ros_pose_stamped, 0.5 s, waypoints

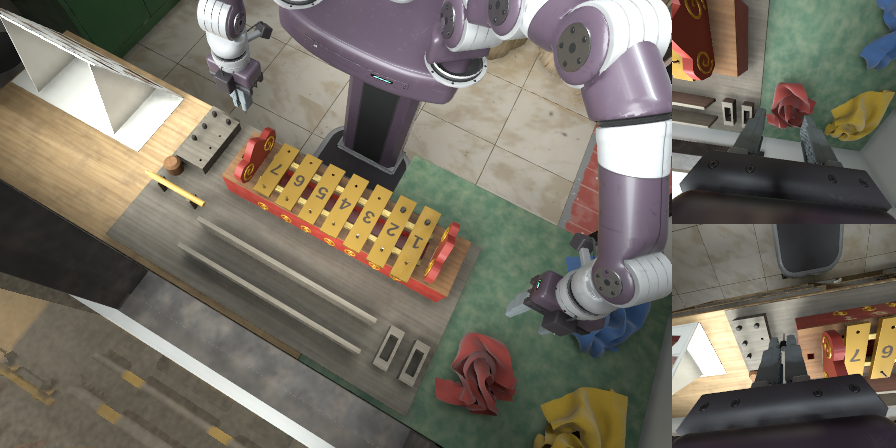R 316 -177 952, 0 -2 -100, -2 100 -2, 10. L 458 519 1007, 10 -1 -99, -1 100 -1, 50. Base. Camera 716 249 1675, -33 -14 -93, -50 87 5
right_pose: {position: {x: 0.3165, y: -0.1768, z: 0.9522}, orientation: {x: -0.012, y: 1.000, z: -0.009, w: 0.000}}
right_gripper: {position: 0.0104}
left_pose: {position: {x: 0.4576, y: 0.5190, z: 1.0070}, orientation: {x: -0.004, y: 0.999, z: -0.003, w: 0.050}}
left_gripper: {position: 0.0496}
base: {forward: 0.0000, left: 0.0000, turn_left: 0.000}

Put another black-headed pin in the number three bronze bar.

right_pose: {position: {x: 0.3161, y: 0.0219, z: 0.9506}, orientation: {x: -0.013, y: 1.000, z: -0.001, w: -0.002}}
right_gripper: {position: 0.0000}
left_pose: {position: {x: 0.4579, y: 0.5193, z: 1.0067}, orientation: {x: -0.004, y: 0.999, z: -0.003, w: 0.050}}
base: {forward: -0.0001, left: 0.0001, turn_left: 0.000}
